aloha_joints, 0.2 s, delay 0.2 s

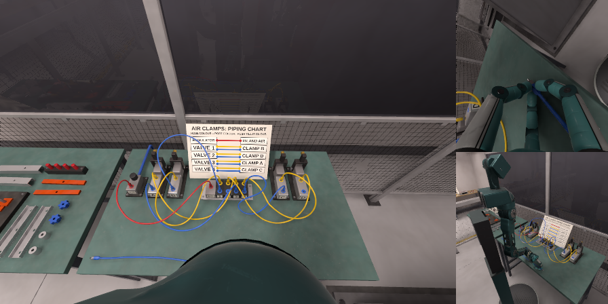R joints -30 -14 72 -83 -105 -57, 263 -145 18, 18 -77 -61, -14 59 -79, 10, tips 0 -9 153, 13 8 152, -13 7 152. Torso joints 829. Base. Head 13 51. Camera 104 17 868, 61 14 -78, 22 -97 0
[-0.519, -0.251, 1.253, -1.450, -1.832, -0.992, 0.07, 0.000, -0.009, 0.153, 0.013, 0.008, 0.152, -0.013, 0.007, 0.152, 0.829, 0.000, 0.000, 0.000, 0.225, 0.889]

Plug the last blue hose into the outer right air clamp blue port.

[-0.516, -0.250, 1.249, -1.448, -1.829, -0.990, 0.00, 0.000, 0.010, 0.141, -0.010, -0.005, 0.137, 0.011, -0.007, 0.136, 0.829, 0.000, 0.000, 0.000, 0.227, 0.889]
